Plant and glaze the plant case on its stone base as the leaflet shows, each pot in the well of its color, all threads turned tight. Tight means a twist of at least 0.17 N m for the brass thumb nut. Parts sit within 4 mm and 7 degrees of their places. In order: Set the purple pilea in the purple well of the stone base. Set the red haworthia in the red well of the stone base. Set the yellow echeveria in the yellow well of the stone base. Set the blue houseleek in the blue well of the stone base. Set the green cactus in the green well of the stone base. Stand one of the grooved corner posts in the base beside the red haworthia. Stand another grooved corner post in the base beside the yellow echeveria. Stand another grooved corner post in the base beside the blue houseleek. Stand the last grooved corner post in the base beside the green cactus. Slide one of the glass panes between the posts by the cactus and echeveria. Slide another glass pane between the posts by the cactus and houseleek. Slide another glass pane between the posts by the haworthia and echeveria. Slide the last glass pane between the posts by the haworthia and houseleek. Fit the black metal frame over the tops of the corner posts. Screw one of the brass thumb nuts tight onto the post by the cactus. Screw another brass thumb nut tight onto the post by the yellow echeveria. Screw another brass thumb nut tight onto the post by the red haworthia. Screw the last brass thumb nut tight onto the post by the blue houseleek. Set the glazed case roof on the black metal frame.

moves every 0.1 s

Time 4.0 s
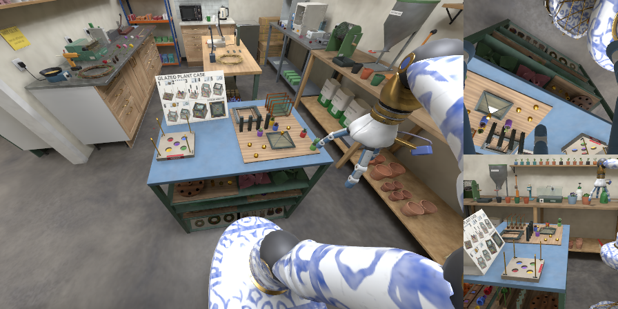C549 R583589321500600501402500481142t500418647i571541647m429541647e554538245 E490549

hold
E508500
E525499
E540499
E541499
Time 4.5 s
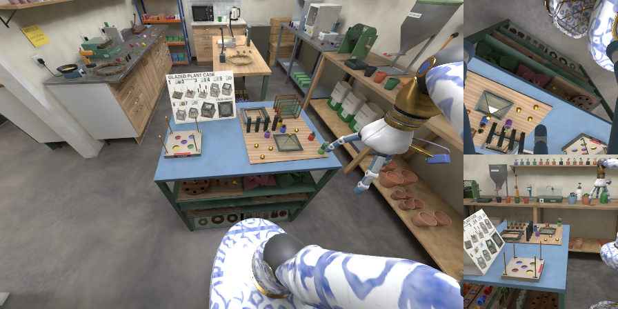C549 R590589314500600501401500489142t500418647i571541647m429541647e555538241 E495549

hold
hold
hold
hold
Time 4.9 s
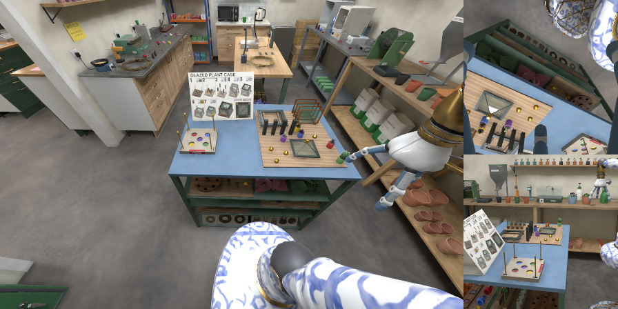C549 R598589305500600501400500499142t500418647i571541647m429541647e556538236 E500549

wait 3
R500498500
R500492500e500492500
R500483500e500483500
R500478500e500478500
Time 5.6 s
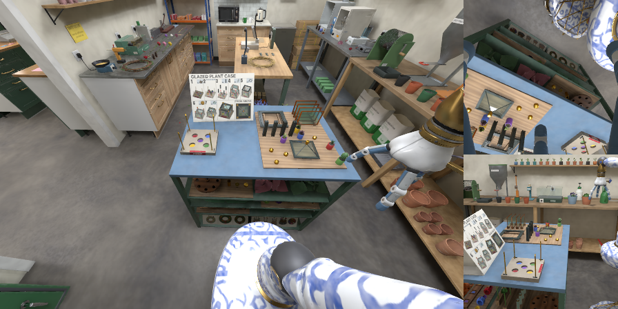C549 R598588305500600501400500499142t500418647i571541647m429541647e556538236 E500549

R500477500e500478500
R500480500e500479500
R500488500e500485500
R500496500
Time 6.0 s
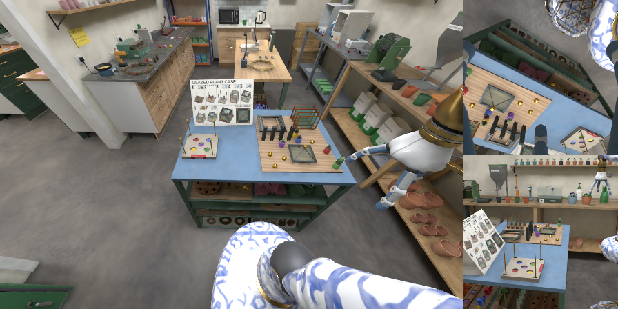C549 R598589305500600501400500499142t500418647i571541647m429541647e556538236 E500549

hold
hold
hold
hold
Re491496505
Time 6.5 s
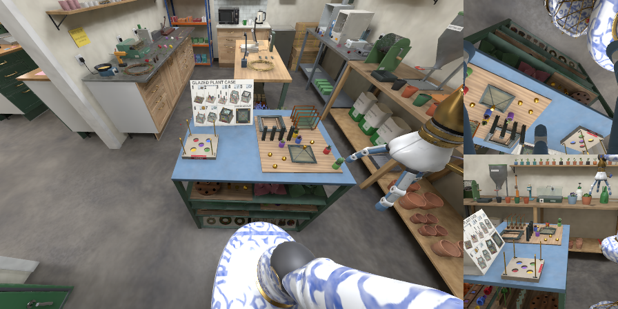C549 R598589305500600501400500499142t500418647i571541647m429541647e556538236 E500549

Re482493511
Re479493513
Re481494513
Re483495513
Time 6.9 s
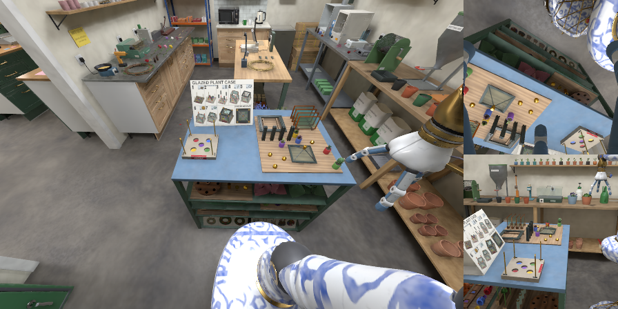C549 R598589305500600501400500499142t500418647i571541647m429541647e548535240 E500549

Re486496512
hold
hold
hold
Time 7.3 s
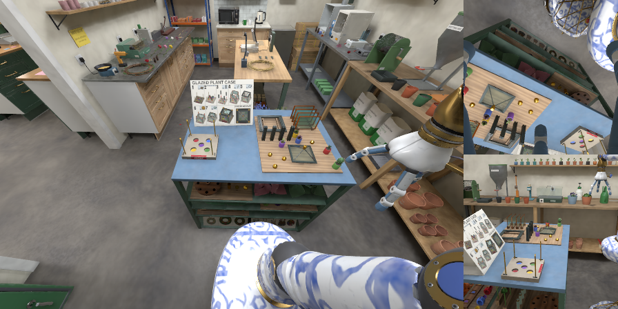C549 R598589305500600501400500499142t500418647i571541647m429541647e545534243 E500549

hold
hold
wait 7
R499506506500503500500t500505500i495497500m505497500
R499513513500506500500t500511500i491495500m509495500
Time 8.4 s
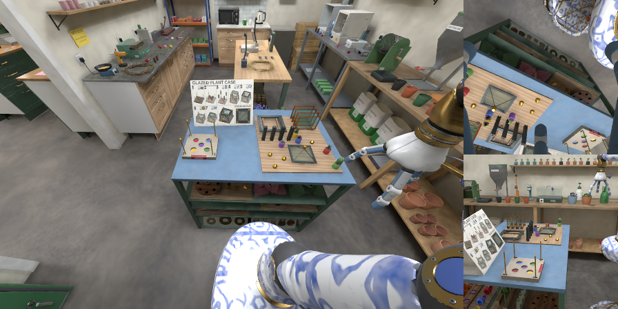C549 R598590307500600501400500502142t500421647i568539647m432539647e545534244 E500549

R499522522500512500500t500512500i490494500m510494500
R498530528500518500500t500510500i491495500m509495500
R498534532500523500500t500507500i491495500m509495500
R498536534500527500500t500505500i491495500m509495500
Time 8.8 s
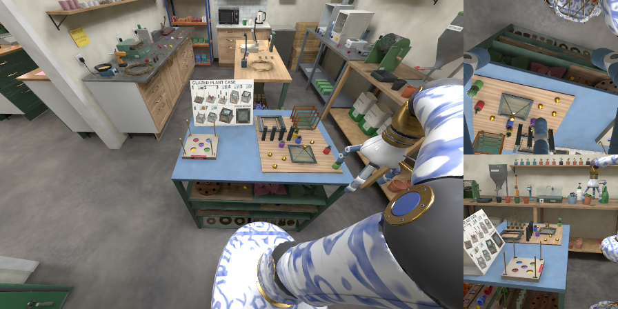C549 R597603319500600500405500530115t500434647i556532647m444532647e544533255 E500549

R498537535500528500500t500505500i491495500m509495500
R498536534501526500500t500506500i491495500m509495500
R498532531501522499500t500507500i491495500m509495500
R498527526501517499500t500508500i491494500m509494500
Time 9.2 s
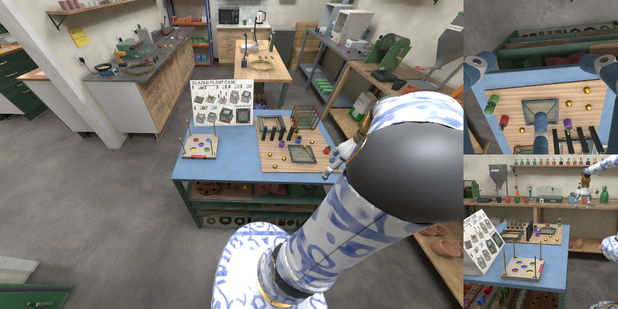C549 R596618333500600500421500562094t500441647i546526647m454526647e544534272 E500549

R498520518501511500500t500508500i490494500m510494500
R499512511501506500500t500508500i490494500m510494500
R500505505501503500500t500508500i489494500m511494500
Rt500508500i490494500m510494500
